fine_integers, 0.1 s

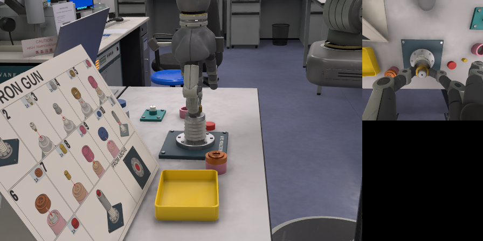R 389 487 107, 0 0 -100, 14 -99 0, 27, tips 0 -28 176, 30 119 162, 0 23 177, -30 122 159. Camera 109 1430 427, 30 -89 -34, -95 -31 -2
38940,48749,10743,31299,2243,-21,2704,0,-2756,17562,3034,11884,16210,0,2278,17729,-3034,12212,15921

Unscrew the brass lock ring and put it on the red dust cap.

39004,48753,10796,31260,2724,-19,1116,0,196,16273,3034,11221,16670,0,-1769,15631,-3034,11480,16506
